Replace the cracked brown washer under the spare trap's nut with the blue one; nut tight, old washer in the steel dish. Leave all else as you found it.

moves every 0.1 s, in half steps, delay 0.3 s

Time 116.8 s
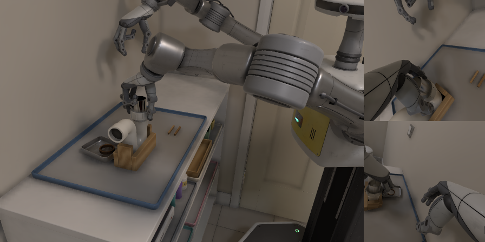C527 R461563500500600500409500459053t513516634i526586636m506586636r489543572e535543573 L472597452502600500589498455063t512489634i526409636m507409635r489456571e542531367

L502494502498380502500
L502494500496380500500
L504496500496380500500e482496635
L504496500496386500500t500498500i500501500m500502500e487502633
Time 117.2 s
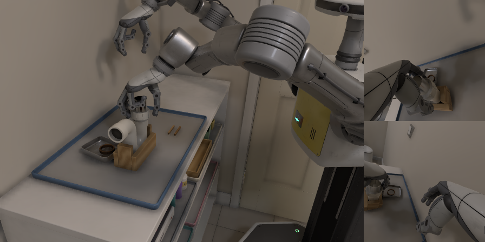C527 R461563500500600500409500459053t513516634i526586636m506586636r489543572e535544573 L472597453501600502594499535063t512489634i525409636m507409635r489457571e539524387

L504494502496408502500t501495500i500505500m500505500
L504494500496434500500i500508500m500505500
L502496498498464500500t501495500i500501500m500505500
Lt501496500i500497500m500505500
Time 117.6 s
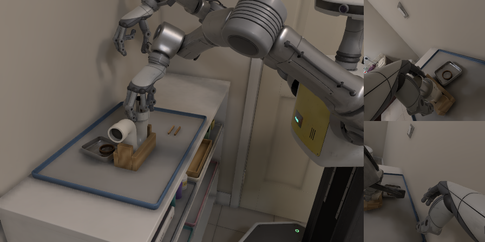C527 R461563500500600500409500459053t513516634i526586636m506586636r489543572e535543573 L472597453500600501540499592062t512488634i525410636m507410635r489456571e537524410

Lt500500501i500501500m500501500
L504498498500506500500t500489499i500509499m500506498r500500498
L502498498500526500500t501477496i499515498m500511497r500500497
L502498496500554500500t502468492i499517497m500514496r500500497
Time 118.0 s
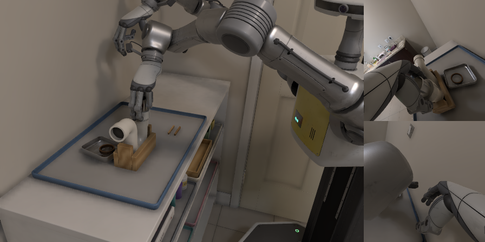C527 R461563500500600500409500459053t513516634i526586636m506586636r489543572e535543573 L472597453500600500519500598054t513484634i525411636m507415636r489456571e536525414

L502498496500582500500t502470492r500500497e511480431
L502498496500602502500t502469492i498519497m500515496r500500497
L504498498502612502500t502471493i498518497r500500497
L504498498502614500500t502473494m500514497r500499497e513512383
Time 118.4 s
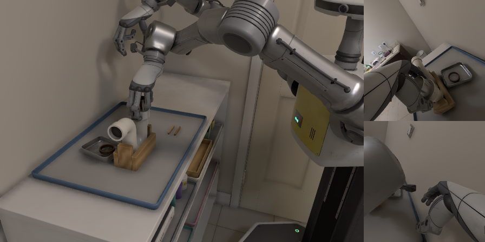C527 R461563500500600499409499459053t513516634i526586636m506586636r489543572e535543573 L472597453501600500543500590049t513482634i526415635m507417635r489456568e538522406

L502496498502614500500t501475494i498516497m500513497r500499497
L502496500502614500500t501477496i498515498m500511498r500499497e516532391
L502496500502614500500t501479496i499513498m500510498r500499497
L502498498502612500500t501481496m500509498
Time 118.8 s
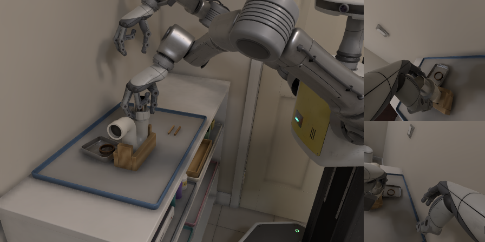C527 R461563499500600500409499459053t513516634i526586636m506586636r489543572e535544573 L472597453501600499594500535049t513482634i526415636m507417635r489456565e541523383

L502496498504606500500t501481496i499512498r500499498e504540440
L500496500504602500500t501482497r500499499
L500496502504600500500t501479496i498513498e473582469
L500496502502602500500t501478496m500510498e455620480
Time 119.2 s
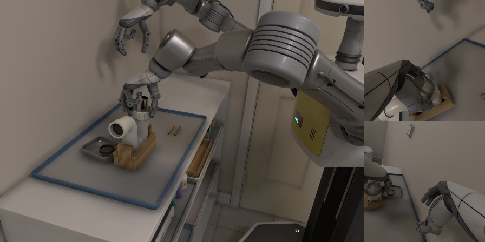C527 R461563500500600500409499459053t513516634i526586636m506586636r489543572e535544573 L472598453501600498591499458050t513482634i526415636m507417635r489455561e543530367

L500498498502606500500t501476496
L502498500502610498500t501476496
L504498502500612498500t501477496
L504500504500614498500t501478496
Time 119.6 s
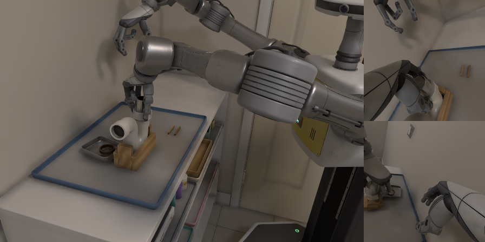C527 R461563500500600500409499459053t513516634i526586636m506586636r489543572e535543573 L472597453500600499541499409050t513483634i526416635m507418635r489454560e536548363

L504500502500602498500t501478496e457530614
L506500502500582498500t501479496i499512498m500509498e468504607
L506500500498554498500t500490499i499506500m500504499
Lt500501500i499500500m500500499
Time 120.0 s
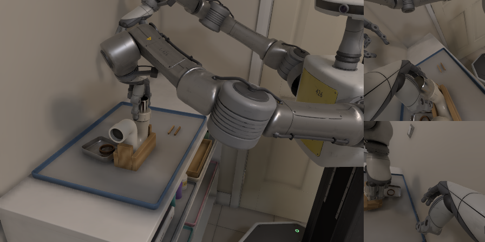C527 R461563500500600500409499459053t513516634i526586636m506586636r489543572e535543573 L472597453499600500465500406050t513483634i526416635m507418635r489454560e527559380

L506500498498500498500i500499500m500499500
L506500496500482500500m500499500
L504498496500452500500t500499500i500499500m500499500e514492447
L502498496500416500500t500501500i500498500m500498500
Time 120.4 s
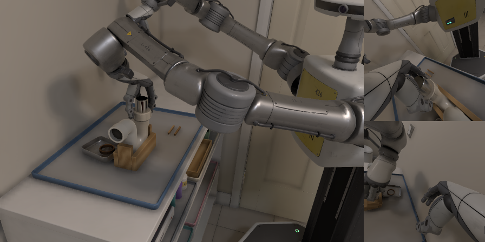C527 R461563500500600500409499459053t513516634i526586636m506586636r489543572e535544573 L472597453500600500438500422052t513485634i526415636m507417635r489454560e525558388

L504496496500390500500t499504500i500494500m500494500r500500501
R504498498 L504498496500382500500t499505500m500493500r500502505e552446408
L504496498502386502500i500497500m500495500r500503507
L504498500502394502500t500501500r500503507e551416464
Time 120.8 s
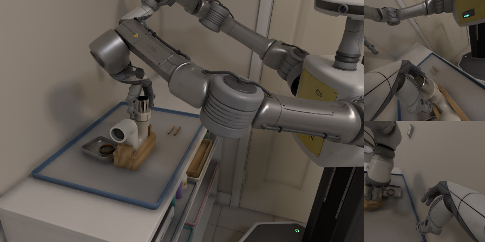C527 R461563500500600499409500459053t513516634i526586636m506586636r489543572e535543573 L472597453500600499475499403055t513486634i526413636m507415635r489454560e530555372

L506498500502400502500r500501506e546408494
L504498500502402502500
L504496500502404502500
L504498500500398502500
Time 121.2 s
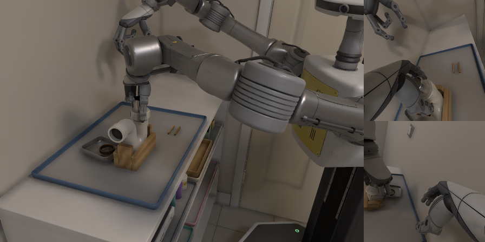C527 R461563500500600500409500459053t513516634i526586636m506586636r489543572e535544573 L472597453501600499550499413064t512490634i526409636m507409635r489457568e541537364

L504498498500390502500r500500501e495458564
L502498500498384502500
L502496500498380502500e482464609
L502498502498380502500
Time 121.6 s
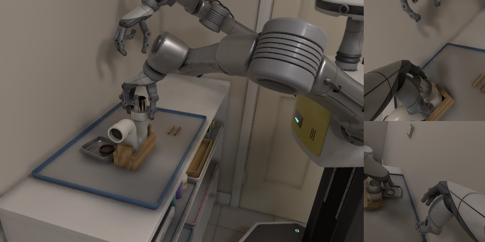C527 R461563500500600500409500459053t513516634i526586636m506586636r489543572e535544573 L472598453501600500594499466064t512489634i526409636m507409635r489457571e543526371

L502496500496380502500e479484629
L502496500496380500500
L502496500496382500500t500499500m500501500e486506637
L504498500496398500500t501496500i500504500m500504500
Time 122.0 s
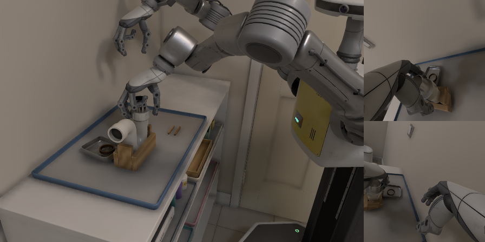C527 R461563500500600500409500459053t513516634i526586636m506586636r489543572e535544573 L472598453501600502589499546064t512489634i526409636m507409635r489457571e540520393

L504496500496422502500t501492500i500507500m500505500
L504498498498454500500t501495500i500510500m500505500
L504498496498480500500t501496500i500505500m500505500
Lt500501500i499499500m500505500
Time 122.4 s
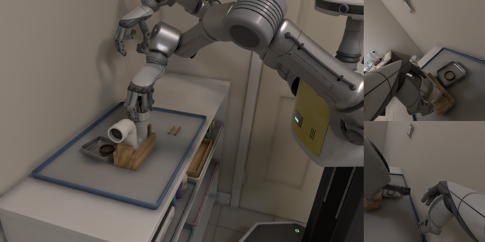C527 R461563500500600499409500459053t513516634i526586636m506586636r489543572e535544573 L472597453500600501533499595060t512487634i526411636m507412635r489457571e538522414

Lt500498500i499502500m500501500
Lt501485498i499508499m500505499r500499498
Lt502473495i499515498m500510497r500500497
L502498498500506500500t503468493i498518497m500514496r500500497
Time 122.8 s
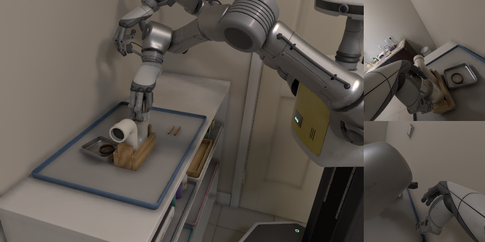C527 R461563500500600500409500459053t513516634i526586636m506586636r489543572e535543573 L473597453500600500519500598054t513485634i526414636m507416636r489457571e538523416

L502498498500528500500t502470493r500500497e505490484
L502498498500556500500t502470493i498520496m500515496r500500497
L502498496502584500500t502472494i498519497m500514497r500500497
L502498496502604500500t502474494i498518497m500513497r500499497e514484401
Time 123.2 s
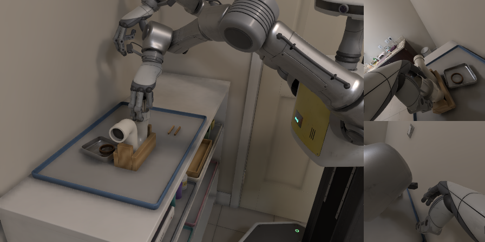C527 R461563500500600499409499459053t513516634i526586636m506586636r489543572e535543573 L472597453500600500522500597050t513482634i526415636m507417635r489457569e538522415

L502498498502612502500t501475495i498517497m500512497r500499497
L504498498502614502500t501477496i498514498m500510498r500499497
L504498500502614500500t501479496i498513498m500509498r500499497e511522381
L502498500502614500500t501481497
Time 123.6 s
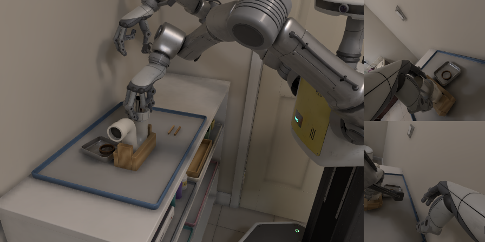C527 R461563500500600500409499459053t513516634i526586636m506586636r489543572e535544573 L472598453501600499574500567050t513482634i526416636m507417635r489456565e541518397

L502498500502614500500t501481497m500508498r500499498
L502498498502612500500t501481497r500499499e507542418
L502496498504604500500t501481496r500499499
L502496500504598500500t501480496e488554456
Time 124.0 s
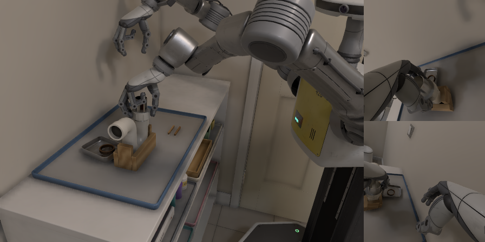C527 R461563500500600500409499459053t513516634i526586636m506586636r489543572e535544573 L472598453500600499600500494050t513483634i526415636m507417635r489455561e543524375

L500496502504596500500t501480496i499513498e466598459
L500496500502596500500t501477496i499514498m500509498e449634472
L500498498500602498500t501476496
L502498500500608498500t501475496m500509498
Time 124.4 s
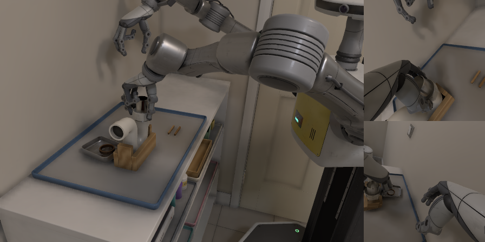C527 R461563500500600500409499459053t513516634i526586636m506586636r489543572e535544573 L472598453500600499570499429050t513483634i526416636m506417635r489454560e542535364

L504498502500612498500t501476496
L504500502500614498500t501477496
L504500502500604498500t500478496i498513498
L506500502500586498500t500479496m500508498e464512610
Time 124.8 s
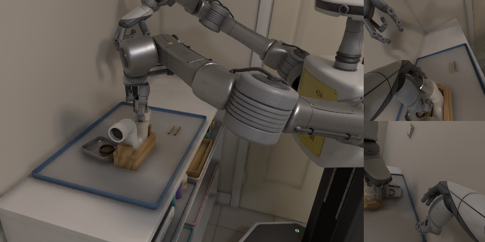C527 R461563500500600500409500459053t513516634i526586636m506586636r489543572e535544573 L472598453499600499505499400050t513483634i527416636m506418635r489454560e532555369

L506500500498556498500t500489499i499506499m500504499
L506500500498526498500t500500501i501500500m500501500
L506500498498502498500t500501500i500499500m500499500
L504500496498484498500i500499500e502496494
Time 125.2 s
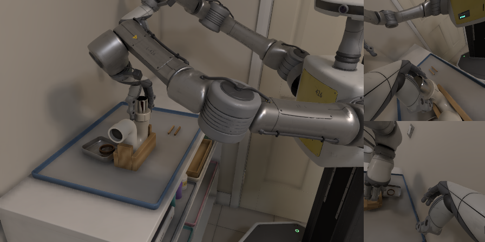C527 R461563500500600500409500459053t513516634i526586636m506586636r489543572e535543573 L472598453499600501443501418050t513483634i526416636m506418635r489454560e525559386

L502498496498456500500t500499499i500499500m500498500
L502498496500418500500t500500499i500499500e528482413
L504498496500392502500t499504500i500495500m500495500r500500501
L504496494502382502500t499505500i499494500m500494500r500502505
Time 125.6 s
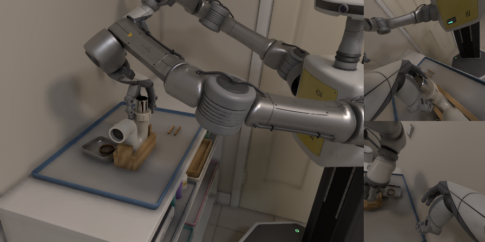C527 R461563500500600500409499459053t513516634i526586636m506586636r489543572e535543573 L472598453500600500444500417054t513486634i527414636m506416635r489454560e526558384

L506494498502386502500i499496500m500494500r500503507e553434428
L504496500504394502500t500501500m500497500r500503507e550412462
L504498502502398502500t500499500r500501506
L504498500502400502500e537414515
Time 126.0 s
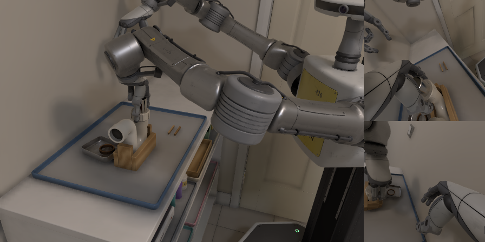C527 R461563500500600500409500459053t513516634i526586636m506586636r489543572e535544573 L472598453500600499514499401063t512489634i526409636m506411635r489455563e535548365

L506498500502402502500r500500503
L504498500500396502500
L502498500500388502500
L502498502498382502500e484462587
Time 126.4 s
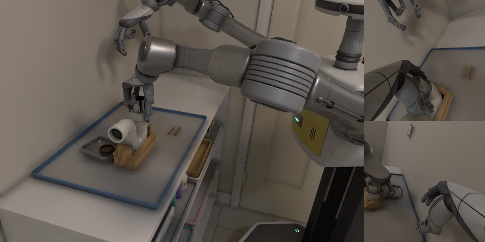C527 R461563500500600500409500459053t513516634i526586636m506586636r489543572e535544573 L472598453501600500575499434064t512489634i526409636m506409635r489457570e543531366

L502496502498380502500
L502496502498380502500e481470623
L502496500498380502500
L502496500496380502500
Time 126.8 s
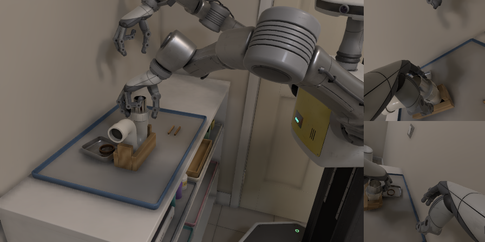C527 R461563499500600500409500459053t513516634i526586636m506586636r489543572e535543573 L472598452501600501600498506064t512489634i526409636m506409635r489457571e541523380

L504498500496382500500t500499500m500501500e484508635
L504498500496398500500t501496500i500503500m500504500
L504496500496422500500t501495500i500507500m500508500e490520588
L504496498498454500500t501495500i500510500m500505500
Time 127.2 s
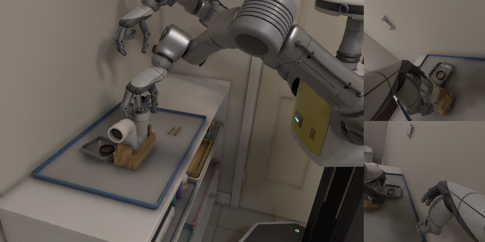C527 R461563500500600500409500459053t513516634i526586636m506586636r489543572e535544573 L472598453500600501562499578064t512489634i526409636m506409635r489457571e538521405

L504496498498480500500t501496500i500505500m500505500
Lt500499500i500501500m500501500
Lt501487499i499506499m500506499r500499498
L502498500500518500500t502475496i498512498m500511497r500500497
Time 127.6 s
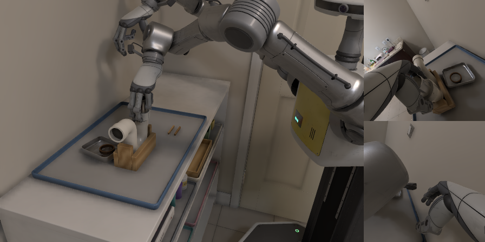C527 R461563500500600500409500459053t513516634i526586636m506586636r489543572e535543573 L472598453500600501519499598054t513485634i526415636m506415635r489457571e538523416

L502498498500542500500t503468493i498516497m500515496r500500497
L502498496500572500500t502470493i498517497r500500497
L502498496502596502500t502469493i498519497m500516496r500500497e514480413
L502498496502610500500t502471493i498518497m500515496r500500497
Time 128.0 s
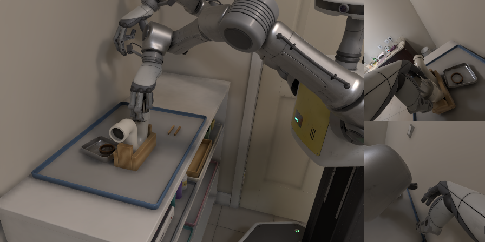C527 R461563500500600499409499459053t513516634i526586636m506586636r489543572e535543573 L472598453500600500526500596050t513482634i526415636m506417635r489456569e538522413

L504498498502612500500t502473494i498517497m500514496r500499497
L502498500502612500500t502475495i498515498m500512497r500499497e511516383
L502498500502614502500t501478496i498513498m500511498r500499497
L502496500502616502500t501479496m501510498r500499497e512536393
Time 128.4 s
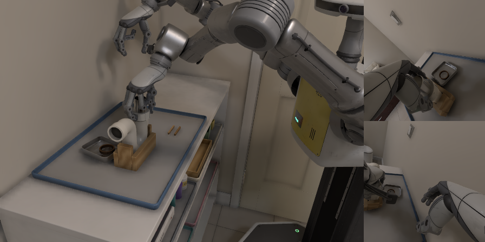C527 R461563500500600500409499459053t513516634i526586636m506586636r489543572e535544573 L472598453501600499581500559049t513482634i526415636m506418635r489457566e541519393

L504498498502614500500t501481496i499512498m501509498
L502496500502608500500t501481497r500499498
L502496500504600500500t500482497r500499499
L500496500504596500500t501480497
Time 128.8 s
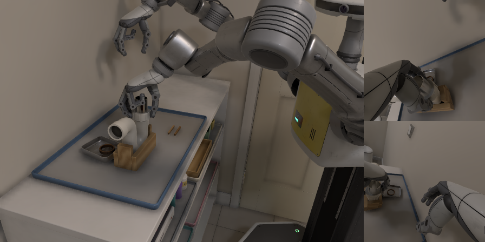C527 R461563500500600500409499459053t513516634i526586636m506586636r489543572e535544573 L472598453500600499599500483050t513483634i526415636m506417635r489455562e544525372

L500496502502596500500t501479496e461604470
L500498500500600500500t501478496
L502500498500606498500t501478496m500509498
L502498502502610498500t501478496
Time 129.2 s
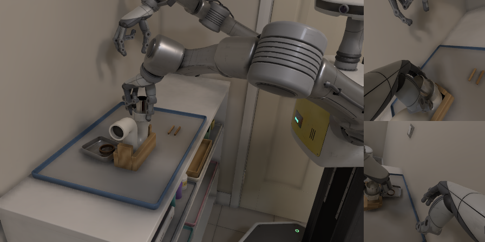C527 R461563500500600500409499459053t513516634i526586636m506586636r489543572e535544573 L472598453500600499564500424050t513483634i526416636m507418635r489454560e541537363

L504498502500614498500t501478496i498512498
L504500502500612498500t501478496
L506500502500594498500t501478496e457530612
L506500500498572498500t501478496e472504599
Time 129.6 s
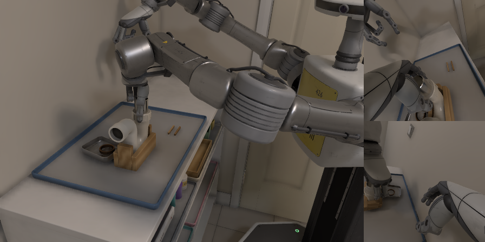C527 R461563500500600500409499459053t513516634i526586636m506586636r489543572e535544573 L472598453499600500496500400050t513483634i526416636m506418635r489454560e530555371

L506500500496542498500t501478496
Lt501478496
L506500498498504500500t501478496
Lt501477496
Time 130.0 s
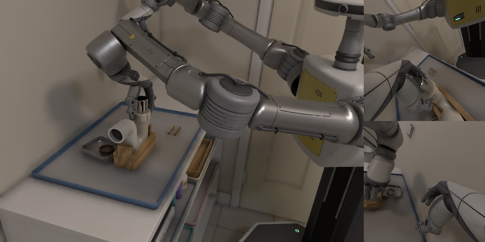C527 R461563500500600500409500459053t513516634i526586636m506586636r489543572e535543573 L472598453500600501440501420050t513483634i526416635m506418635r489454560e525558388

Lt501477496
L504500498t500482497i499509499m500507498
Lt500494500i500503500m500502500
L504500498498496498500t500501500i500499500m500499500
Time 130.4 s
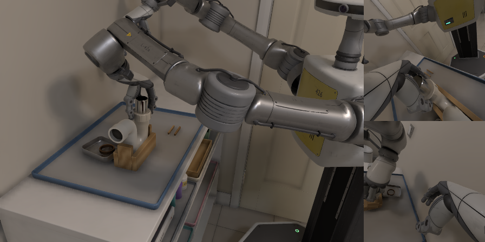C527 R461563500500600500409499459053t513516634i526586636m506586636r489543572e535543573 L472598453500600501437500422050t513484634i526416635m506418635r489454560e525558388

L504500498500488500500
L504500496500472500500i500499500m500499500
L502498496500438500500t500500499i500499500m500499500e521486433
L502498496500404500500t500502500i500497500m500497500
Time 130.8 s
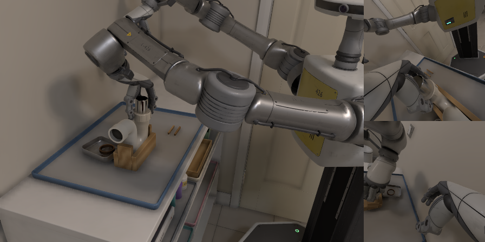C527 R461563500500600499409499459053t513516634i526586636m506586636r489543572e535543573 L472598453500600500440500420054t513486634i526415636m506417635r489454560e525558388

L504496496500386502500t499505500i500494500m500492500r500501503e550452398
L506496496502382502500i500496500r500501506
L504496498504388502500t500502500e554422446
L504498500504396502500i499500500m501499500r500501506e551402482
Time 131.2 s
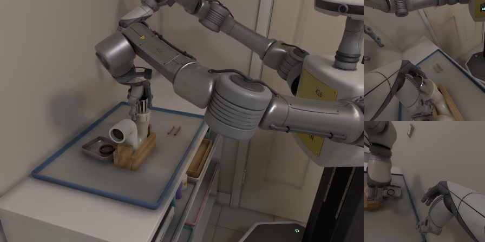C527 R461563500500600500409500459053t513516634i526586636m506586636r489543572e535544573 L472598453500600498493498400059t512488634i526412636m506413636r489454561e532552371

L504498500502402502500t500499500r500501505
L504498500500404502500r500501504
L504498500500404502500e520436541
L504498500500396502500
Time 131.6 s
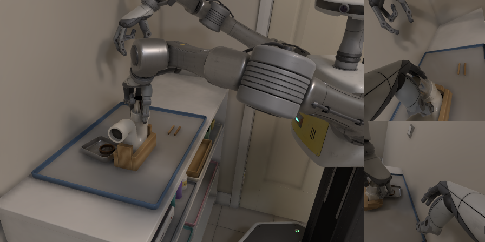C527 R461563500500600500409500459053t513516634i526586636m506586636r489543572e535543573 L472598453501600499563499422064t512490634i526410636m507409635r489456569e542533365

L504498500500386502500r500500501
L502498500498382502500e486464599
L502496500498380502500
L502496500496380502500e483476629
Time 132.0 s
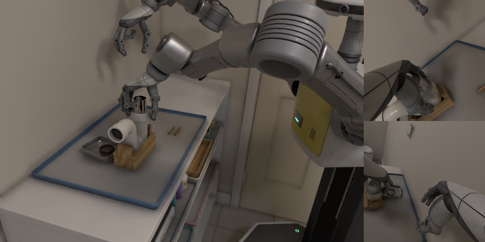C527 R461563500500600500409500459053t513516634i526586636m506586636r489543572e535544573 L473599452502600501599499483064t512489634i525409636m507409635r489456571e544522375

L502496500496380502500
L502496500496382500500e481510633
L504498500496388500500
L504498500496406500500e488524607
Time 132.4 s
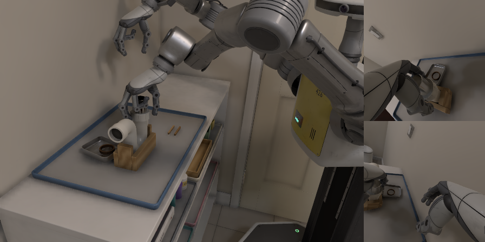C527 R461563500500600500409500459053t513516634i526586636m506586636r489543572e535543573 L472598453500600501578499562064t512489634i525410636m507409635r489456571e542517398

L504496500498434500500
L504496500498464500500
hold
hold
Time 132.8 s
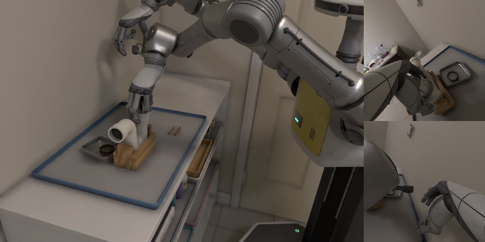C527 R461563500500600499409500459053t513516634i526586636m506586636r489543572e535543573 L472598453500600501524499597064t512489634i525410636m507409635r489456571e540520417

hold
L500496498
L498496498t500498500i500501500m500502500
L498498500t501495500i500505500m500505500
L498500500t501492500i500508500m500509500
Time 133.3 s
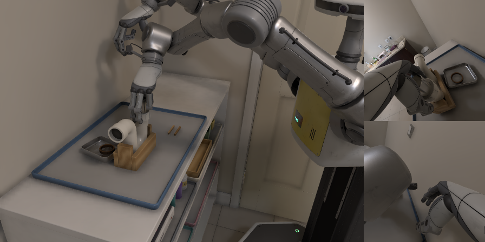C527 R461563500500600500409500459053t513516634i526586636m506586636r489543572e535543573 L473598453500600500519500598064t512489634i525410636m507409635r489456571e539521419

Lt502490500i500510500m500511500
Lt500498500i500501500m500501500
Lt500487498i500505499m500505498r500500498
L502498500t502475495i499510498m499510496r500500497
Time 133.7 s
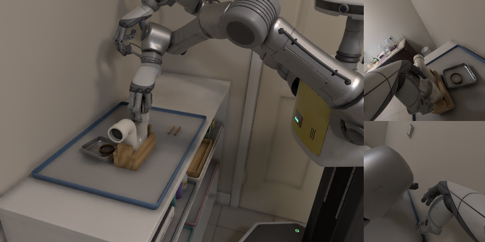C527 R461563500500600500409499459053t513516634i526586636m506586636r489543572e535544573 L472598453500600500519500598054t513484634i525414636m507414636r489456571e539522420

L502498500500508500500t502470493i499514498m499514496r500500497
L502498498500516500500t502472493r500500497
L504496498500520502500t502469493i498518497m500517496r500500497
L504496496500522502500t502469493r500500497
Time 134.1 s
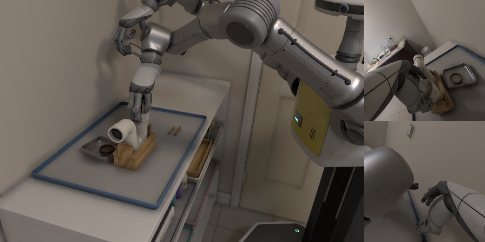C527 R461563500500600500409499459053t513516634i526586636m506586636r489543572e535544573 L471598453500600500519500598051t513482634i526415635m507415635r489456569e539522419

L502498498502522500500t502469493r500499497
L502498498502526500500t502469492r500499497
L502498498500552500500t502468492r500499497e508484460
L502498498500582500500t502468492r500499497
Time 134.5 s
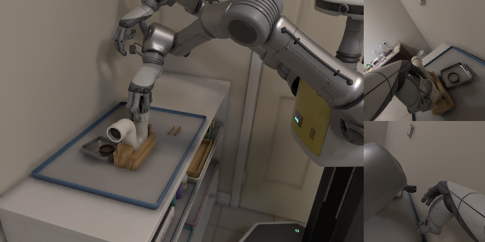C527 R461563500500600500409499459053t513516634i526586636m506586636r489543572e535544573 L472598453500600499533501594050t513482634i526416635m506416635r489456566e540520415

L504498498500600500500t502468492r500499497
L504498496502602500500t502468492e512498393
L502498496502604500500t502468492r500499499
L502498498502604502500t502468492e508520394
